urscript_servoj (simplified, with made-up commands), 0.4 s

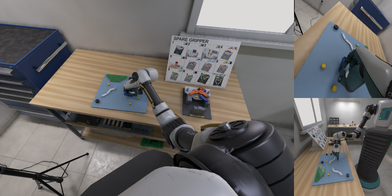R joints 23 10 84 37 -76 -42, 545 -223 838, 3 3 -100, 75 66 4, 0, tips 18 36 106, 19 53 108, 7 44 63, -10 41 56, -22 41 51. Torso joints 400. Base. Head -31 53. Camera 62 -42 1493, 51 -31 -80, -52 -85 1
servoj([0.3976, 0.1809, 1.4602, 0.6373, -1.3315, -0.7370])
rq_move(255)
set_thumb([0.018, 0.036, 0.106])
set_index([0.019, 0.053, 0.108])
set_middle([0.007, 0.044, 0.063])
set_ring([-0.010, 0.041, 0.056])
set_little([-0.022, 0.041, 0.051])
set_torso([0.400])
set_base([0.000, 0.000, 0.0000])
set_head([-0.5478, 0.9221])

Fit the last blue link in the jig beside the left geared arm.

servoj([0.1283, 0.2870, 1.8086, 0.3847, -1.2147, -0.1266])
set_thumb([0.018, 0.041, 0.104])
set_index([0.020, 0.048, 0.105])
set_middle([0.007, 0.045, 0.063])
set_ring([-0.010, 0.043, 0.056])
set_little([-0.021, 0.041, 0.051])
set_head([-0.5466, 0.9219])
